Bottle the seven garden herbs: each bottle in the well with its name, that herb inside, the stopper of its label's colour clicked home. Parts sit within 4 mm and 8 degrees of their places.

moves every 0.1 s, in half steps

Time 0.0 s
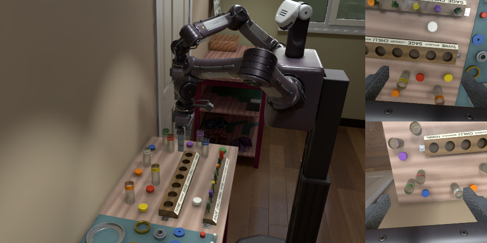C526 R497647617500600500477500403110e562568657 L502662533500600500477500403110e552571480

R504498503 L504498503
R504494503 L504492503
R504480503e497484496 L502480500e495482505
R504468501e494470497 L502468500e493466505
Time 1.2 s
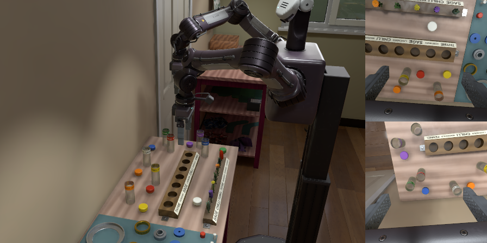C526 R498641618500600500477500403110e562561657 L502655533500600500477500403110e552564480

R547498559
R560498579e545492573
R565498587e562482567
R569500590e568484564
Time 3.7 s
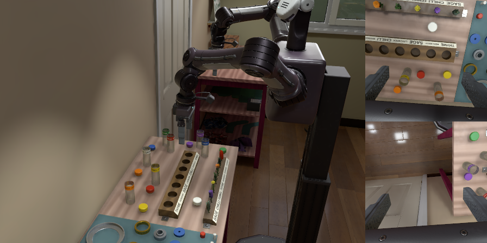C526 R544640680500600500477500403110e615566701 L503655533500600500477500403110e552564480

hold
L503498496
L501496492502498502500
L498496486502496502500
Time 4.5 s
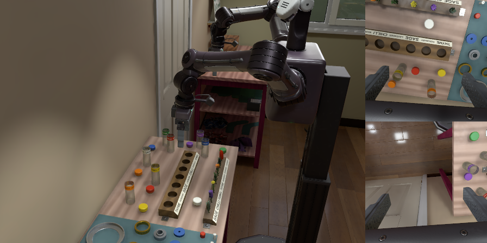C526 R544641680500600500477500403110e615566701 L501654526498600504483504401110e557566476

R502498498 L495494463510490503500e525512475
L497498461510490503500e528516471
L497500459512490504500e528520473
L497504461514490502500e528526471
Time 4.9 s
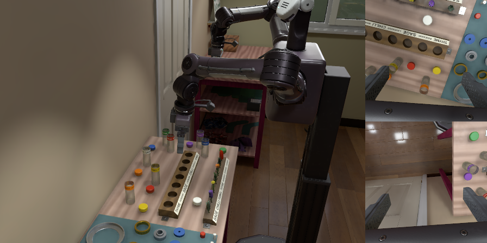C526 R544640680500600500477500403110e615566701 L499654518495599513491512401110e564570469

L500508466516490502500e528532469
L502512470518492502500e528536469
L503518478518494502500e526542471
L504524486520496503500e522548475
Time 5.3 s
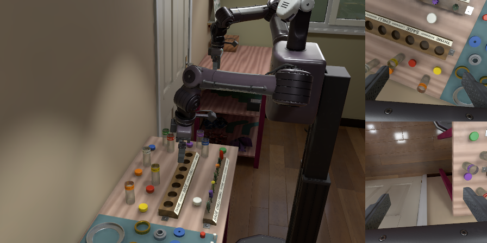C526 R544640679500600500477500403110e615566701 L499657512492596527496526404110e571579461

L504526499522498501500e518556474
L505528511524500501500e509558481
L505534523524504501500e504560484
L503534537524508501500e496570485
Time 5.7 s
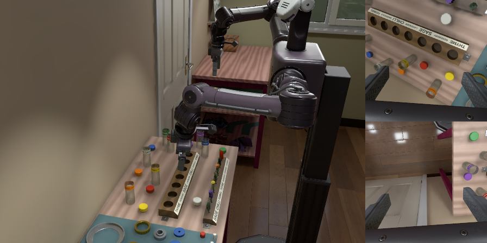C526 R544640679500600500477500403110e615566701 L499665515492589544494544410110e574592457

L503534551524510501500e485574494
L504534563524512501500e476572499
L504532575522516499500
L505526585522518499500e456566512
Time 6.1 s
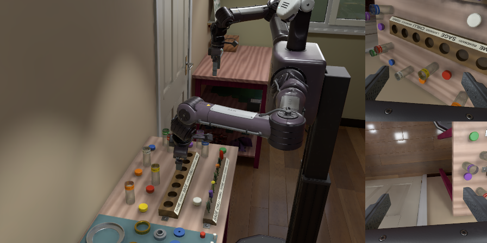C526 R544640679500600500477500403110e614566701 L499672530498580560485560421110e569607456

L508524590520520499500e453552518
L508516594516524502500e444548527
L509512596512526504500e441540533
L516512595510528503500e439526536
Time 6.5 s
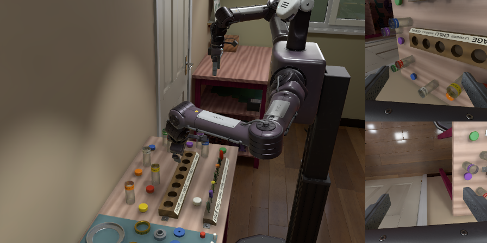C526 R543640679500600500477500403110e615566701 L500676549509573568473567431110e558617462

L516508589507530505500e436516540
L518506581503530506500e436506544
L517506573499530506500e437498548
L518504565497528508500e441486547
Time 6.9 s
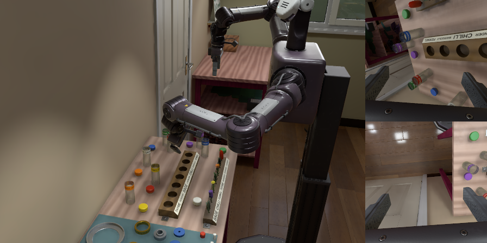C526 R544640680500600500477500403110e615566701 L504678569523572566453567443110e544619471

L517504555495528509500e445480547
L512506544492526511500e447474547
L510508534490524511500e454466546
L507506523488522513500e460466543
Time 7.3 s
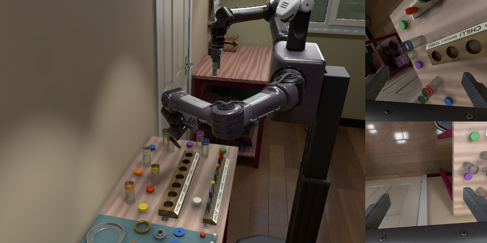C526 R544640680500600500477500403110e615567701 L506680578529577557439561449110e534613481

L504504515488522513500e466464542
L501506508489518511500e471462538
L496504503489516511500e477462539
L494504499489514511500
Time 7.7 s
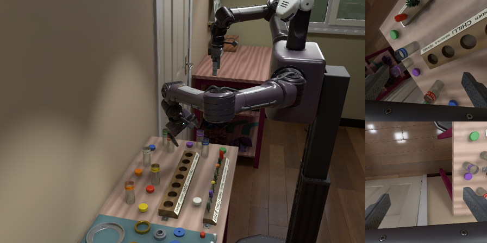C526 R544640680500600500477500403110e615566701 L505681580529585544426549455110e528604489

L493502495489512511500e484470528
L493500493489510509500e487468524
L493498493491508507500e491472525
L495500493493506505500e493478521
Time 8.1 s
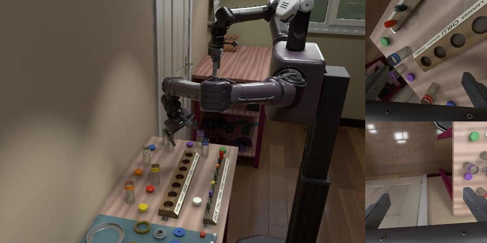C526 R544641680500600500477500403110e615567701 L503682579527590535420541457110e525598494

L497498494495504505500
L499498496
hold
hold
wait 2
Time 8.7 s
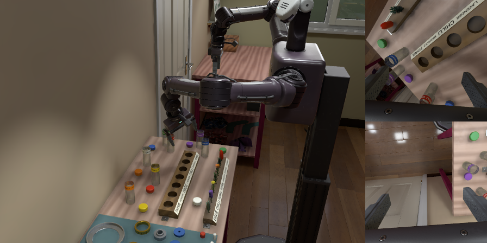C526 R544640680500600500477500403110e615567701 L502681579526591533418539457110e525596495

hold
L502500498
L500500498
hold
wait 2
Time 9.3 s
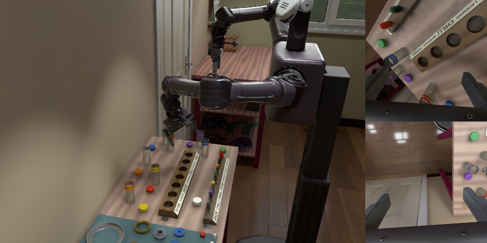C526 R544640680500600500477500403110e615567701 L502682579526591533418539457110e525596495

B497500493
B492500477
B486500460
B482501450
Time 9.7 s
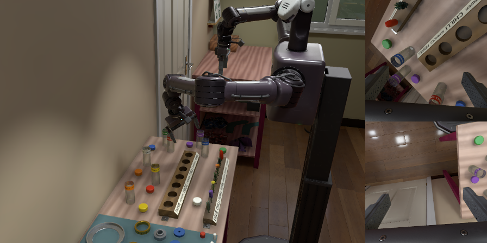C526 R556640685501600500469500405110e626567700 L506682588529590531415539465110e523596501

B481501450
B485500458
B491500475
hold
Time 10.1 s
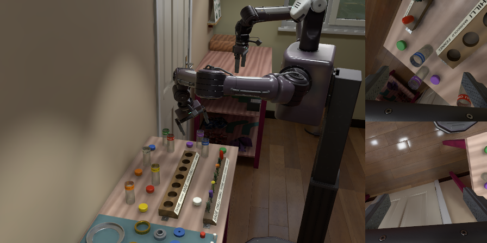C526 R576640690499600500459500409110e648567697 L515681599531591528411538474110e520596512

hold
hold
hold
hold
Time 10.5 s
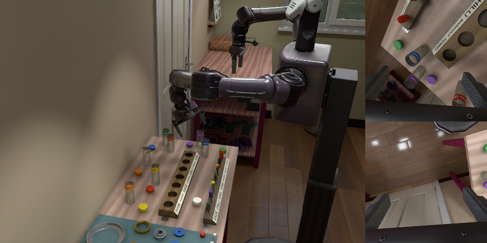C526 R572641689501600500459500409110e647567697 L512682598532591528412539473110e520596512

hold
hold
hold
hold
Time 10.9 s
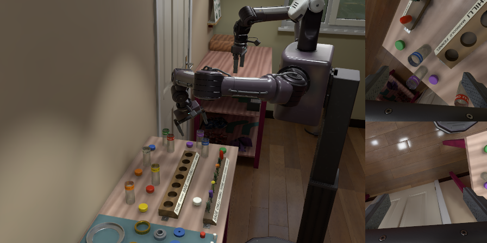C526 R574640690500600500459500409110e647567697 L514681598531591528412539473110e520596512

hold
E506498
E523493
E542487
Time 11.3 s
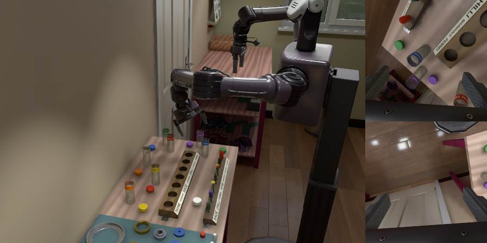C526 R573640690500600500459500409110e647567697 L513682598532591528412539473110e520596512

E548485
E536489
hold
hold
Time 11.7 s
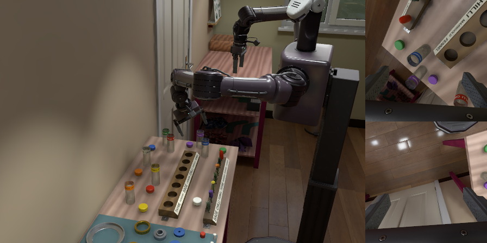C526 R573640690500600500459500409110e647567697 L513682598532591528412539473110e520596512

hold
hold
hold
hold
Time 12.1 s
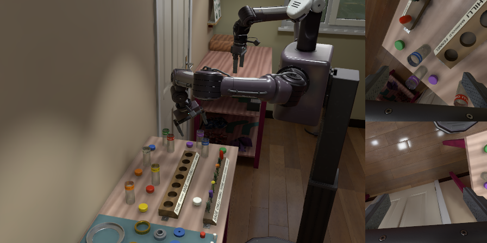C526 R573640690500600500459500409110e647567697 L513682598532591528412539473110e520596512

L516516515493496509460
L530534533483492516460
L538544544479492521460
L541548549476490523500
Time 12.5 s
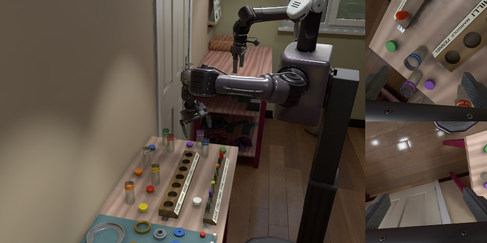C526 R573640689500600500459500409110e647567697 L519690606519597517410524464106e518597521

L542550547476490523500
L538550542478490523460
L533544533483492520472e511510603
L525534524485494516500
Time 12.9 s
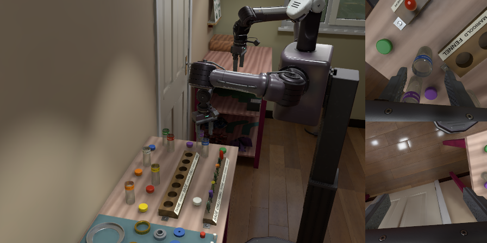C526 R573641690500600500459500409110e647567697 L527700615502600502410503456056e518600544

L512518512
L506504501
hold
hold
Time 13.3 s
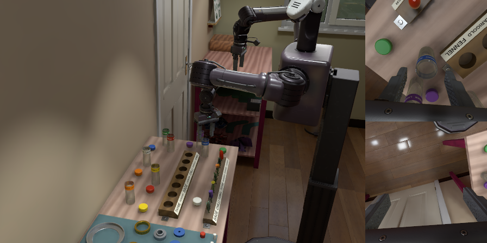C526 R573640690500600500459500409110e647567697 L528702616500600500411500455056e519600550

hold
hold
L500522498
L500542498500500502500
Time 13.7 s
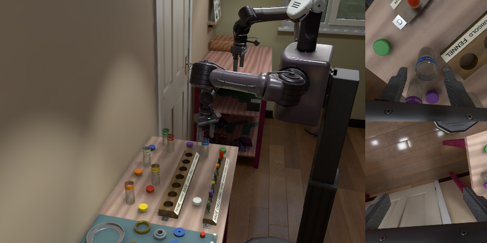C526 R574640690500600500459500409110e647567697 L528704616500600500411500455056e519602550

L501542496
L501532496500500500500
L501518496
hold
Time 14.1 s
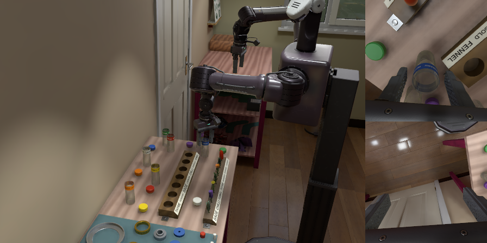C526 R573640690500600500459500409110e647567697 L528711616500600500411500455056e520606552

hold
L502498498500500500460
L502498498500500500460
L503498496500500500460
L501498496500500500460
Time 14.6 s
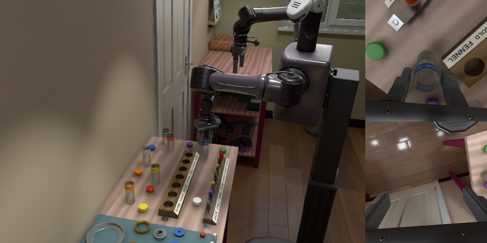C526 R573640690500600500459500409110e647567697 L528711616500600500411500455045e520606552

L500498498500500500463
hold
L503494496
L501468494
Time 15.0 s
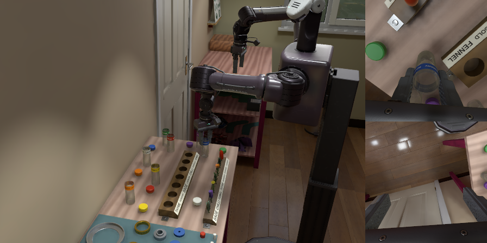C526 R573640690500600500459500409110e647567697 L528711616500600500411500455034e520606552

L496442487
L484440459e494456459
L472450431
L464470414
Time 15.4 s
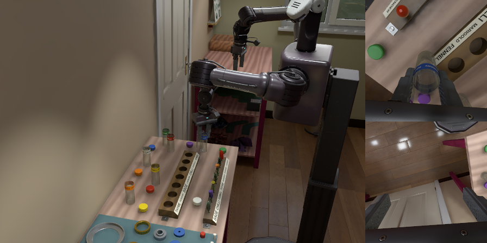C526 R574641690500600500459500409110e647567697 L526700611500600500411500455034e518598542

L462490405
L460500403
L460500405e507492414
L462498405e512492417
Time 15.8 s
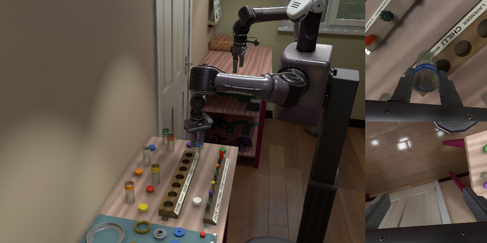C526 R573640690500600500459500409110e647567697 L515698587500600500411500455034e518596521

L461498407e518492422
L462498405
L460498405
L462498405
